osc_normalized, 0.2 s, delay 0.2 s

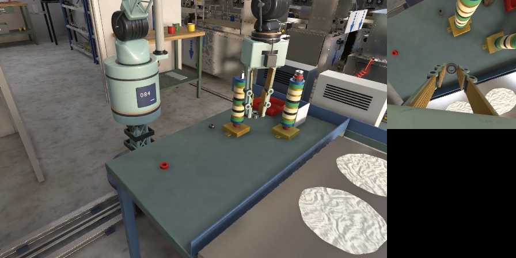R 805 37 204, 2 -1 -100, 50 87 1, 38. Camera 1252 -669 609, -63 58 -52, 67 74 2

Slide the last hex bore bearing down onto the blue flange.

[-0.168, 0.118, 0.193, 0.005, 0.002, -0.148, 0.66]
